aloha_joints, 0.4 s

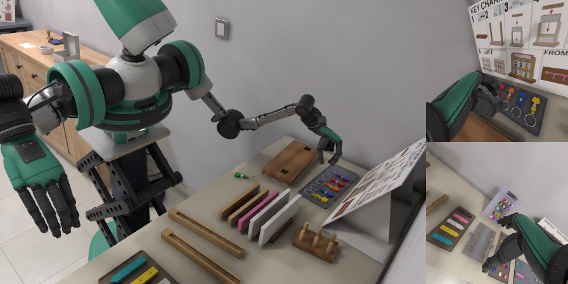R joints 10 75 39 115 80 -97 15, 415 -435 316, 0 0 -100, 100 0 0, 96, tips 15 -12 123, 21 106 124, 4 106 125, -13 107 122, -28 104 102. L joints 38 23 6 96 3 -93 43, 594 408 114, 15 -14 -98, -66 -76 1, 19, tips 15 -30 125, 24 -64 125, 6 -64 125, -10 -40 66, -21 -39 60. Torso joints 229. Base. Camera 902 -585 738, -55 65 -52, 74 67 6
[0.656, 0.404, 0.097, 1.673, 0.059, -1.618, 0.752, 0.20, 0.015, -0.030, 0.125, 0.024, -0.064, 0.125, 0.006, -0.064, 0.125, -0.010, -0.040, 0.066, -0.021, -0.039, 0.060, 0.172, 1.306, 0.678, 2.009, 1.394, -1.701, 0.266, 1.00, 0.015, -0.012, 0.123, 0.021, 0.106, 0.124, 0.004, 0.106, 0.125, -0.013, 0.107, 0.122, -0.028, 0.104, 0.102, 0.229, 0.000, 0.000, 0.000]

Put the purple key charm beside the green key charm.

[0.817, 0.372, 0.057, 1.354, -0.245, -1.609, 1.099, 0.20, 0.015, -0.030, 0.124, 0.024, -0.064, 0.125, 0.006, -0.064, 0.126, -0.010, -0.040, 0.065, -0.021, -0.039, 0.060, 0.172, 1.306, 0.677, 2.009, 1.394, -1.701, 0.266, 1.00, 0.015, -0.012, 0.123, 0.021, 0.106, 0.124, 0.004, 0.106, 0.125, -0.013, 0.107, 0.122, -0.028, 0.104, 0.102, 0.229, 0.000, 0.000, 0.000]
